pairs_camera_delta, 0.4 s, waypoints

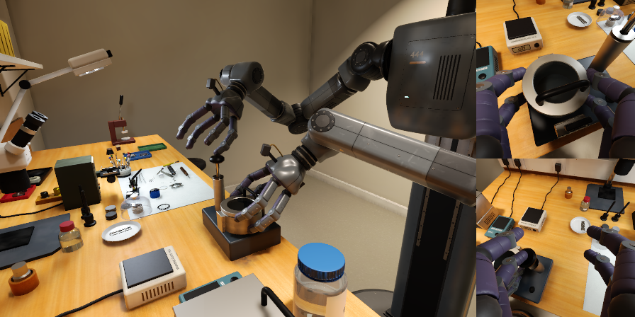R -105 -44 732, -51 79 -35, -72 -17 68, 100, tips 22 -60 176, 22 60 176, -22 60 176, -22 -61 176. L 14 128 666, -74 67 11, -12 -30 95, 90, tips 23 55 176, 22 -54 176, -22 -53 176, -22 54 175. Camera 1335, -4 -95 -31

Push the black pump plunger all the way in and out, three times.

R: position x=-2 y=-21 z=-8 rotation rx=+1.0 ry=-0.3 rz=+0.6 grip=+1 thumb thumb_x=+0 thumb_y=+0 thumb_z=+0 index index_x=+0 index_y=+0 index_z=+0 middle middle_x=+0 middle_y=+0 middle_z=+0 ring ring_x=+0 ring_y=+0 ring_z=+0 | L: position x=-1 y=+5 z=+2 rotation rx=+0.2 ry=-0.1 rz=+0.0 grip=-15 thumb thumb_x=+0 thumb_y=-29 thumb_z=-4 index index_x=+0 index_y=+49 index_z=-12 middle middle_x=+0 middle_y=+49 middle_z=-12 ring ring_x=+0 ring_y=-50 ring_z=-12
